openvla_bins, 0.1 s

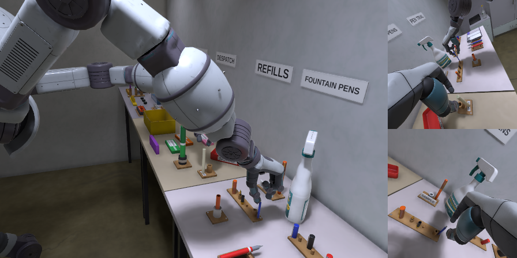R 210 202 770, 5 92 40, 94 -18 30, 8, tips 21 38 153, 23 79 155, 9 54 93. L 40 42 1005, -3 93 36, -74 -26 62, 13, tips 21 -34 153, 23 -82 155, 8 -54 93. Camera 559, 3 -93 -36

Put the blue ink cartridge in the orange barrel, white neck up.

127 130 130 128 128 128 19 128 128 128 128 128 128 128 128 128 128 128 128 128 128 128 29 128 128 128 128 128 128 128 128 128
